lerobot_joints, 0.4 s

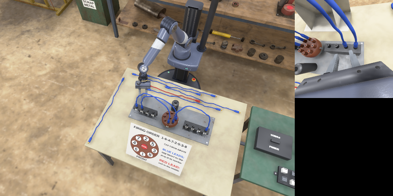R joints 22 42 81 45 36 -74, 643 -136 185, 59 21 -78, 33 -94 0, 34. Torso joints 539. Base. Camera 1329 211 1529, -45 -20 -87, -37 93 -3
{"j1.pos": 22.0, "j2.pos": 41.7, "j3.pos": 80.9, "j4.pos": 45.2, "j5.pos": 35.5, "j6.pos": -73.7, "grip.pos": 31, "t1.pos": 539.2, "forward.pos": 0.0, "left.pos": 0.0, "turn_left.pos": 0.0}

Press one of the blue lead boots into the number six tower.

{"j1.pos": 13.0, "j2.pos": 37.1, "j3.pos": 82.6, "j4.pos": 15.3, "j5.pos": 37.9, "j6.pos": -32.2, "grip.pos": 31, "t1.pos": 539.1, "forward.pos": 0.1, "left.pos": 0.2, "turn_left.pos": 0.0}
